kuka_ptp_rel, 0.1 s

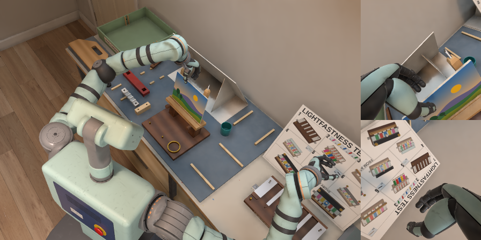R joints 14 64 38 113 68 -86 -37, 484 -591 314, 48 -82 -32, 83 54 -14, 29, tips 12 18 104, 18 60 105, 4 60 105. L joints 104 34 -54 73 109 -110 78, 595 13 301, -16 2 -99, -94 28 16, 33, tips 13 -16 104, 18 -62 105, 3 -62 105. Torso joints 203. Base. Camera -150 -394 1192, 50 30 -81, 53 -85 1

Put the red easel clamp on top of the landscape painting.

R: PTP_REL {A1 0.00, A2 -0.02, A3 0.00, A4 -0.04, A5 0.00, A6 0.04, A7 -0.05}
R: GRIP(29.4)
L: PTP_REL {A1 -0.41, A2 4.80, A3 0.35, A4 6.41, A5 2.85, A6 -1.21, A7 2.17}
L: GRIP(57.9)
L: SET_thumb({thumb_x 0.0, thumb_y -0.9, thumb_z 0.0})
L: SET_index({index_x 0.0, index_y -1.4, index_z 0.1})
